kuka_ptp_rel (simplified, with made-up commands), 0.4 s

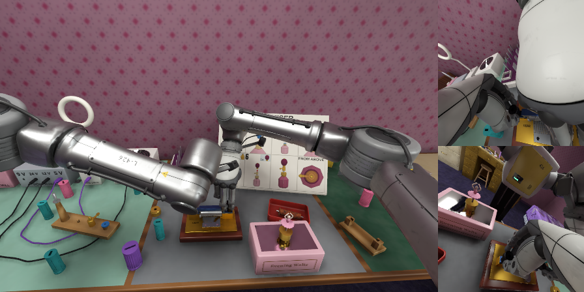R joints 89 36 -70 78 130 -99 -96, 599 -58 888, 0 0 -100, -94 33 0, 18, tips 16 33 134, 26 66 135, 7 67 134, -11 43 68. L joints 101 43 -94 123 68 -93 132, 599 56 888, 0 0 -100, -86 -50 0, 18, tips 16 -33 134, 25 -68 135, 7 -67 135, -11 -44 67. Torso joints 569. Base. Camera 148 -4 1298, 89 -4 -45, -5 -100 0

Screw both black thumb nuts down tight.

R: PTP_REL {A1 -1.13, A2 8.60, A3 -1.94, A4 10.26, A5 -0.15, A6 20.24, A7 23.98}
R: GRIP(2.6)
R: SET_thumb({thumb_x -0.9, thumb_y -2.0, thumb_z 0.5})
R: SET_ring({ring_x 0.0, ring_y 1.0, ring_z -3.8})
L: PTP_REL {A1 -2.87, A2 8.16, A3 -1.46, A4 4.53, A5 -12.45, A6 17.76, A7 -25.33}
L: GRIP(3.3)
L: SET_ring({ring_x 0.0, ring_y -1.2, ring_z -3.7})
SET_torso({t1 1.5})
